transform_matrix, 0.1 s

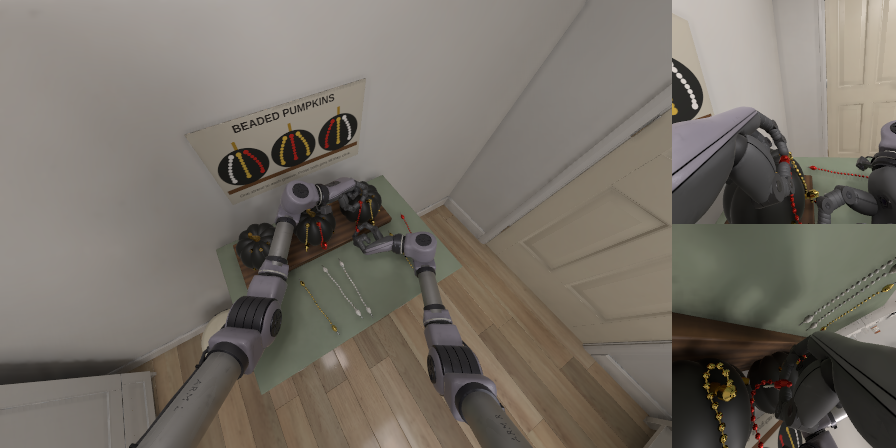R 597 -67 921, 71 69 10, -51 61 -60, 0, tips 13 35 108, 22 55 109, 5 45 63, -12 43 56, -28 41 51. L 647 -81 1001, -7 -63 -77, -76 54 -36, 1, tips 15 -35 108, 22 -57 109, 5 -45 63, -12 -43 55, -28 -40 51. Base. Head 0 60. Camera 227 0 1592, 50 0 -87, 0 -100 0
right matrix: 0.479 -0.513 0.712 0.597 -0.379 0.611 0.695 -0.067 -0.792 -0.603 0.098 0.921; gripper: 0.000; thumb: 0.013 0.035 0.108; index: 0.022 0.055 0.109; middle: 0.005 0.045 0.063; ring: -0.012 0.043 0.056; little: -0.028 0.041 0.051
left matrix: -0.644 -0.761 -0.073 0.647 -0.563 0.537 -0.629 -0.081 0.518 -0.364 -0.774 1.001; gripper: 0.001; thumb: 0.015 -0.035 0.108; index: 0.022 -0.057 0.109; middle: 0.005 -0.045 0.063; ring: -0.012 -0.043 0.055; little: -0.028 -0.040 0.051
base: 0.000 0.000 0.000
head: 0.002 1.046

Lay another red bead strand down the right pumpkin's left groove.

right matrix: 0.481 -0.464 0.744 0.605 -0.327 0.692 0.643 -0.063 -0.813 -0.553 0.181 0.916; thumb: 0.017 0.050 0.101; index: 0.021 0.043 0.101; little: -0.027 0.040 0.051
left matrix: -0.600 -0.800 -0.035 0.654 -0.583 0.466 -0.666 -0.080 0.548 -0.379 -0.745 0.997; gripper: 0.000; thumb: 0.016 -0.041 0.106; index: 0.021 -0.051 0.106; ring: -0.012 -0.042 0.056; little: -0.027 -0.040 0.051
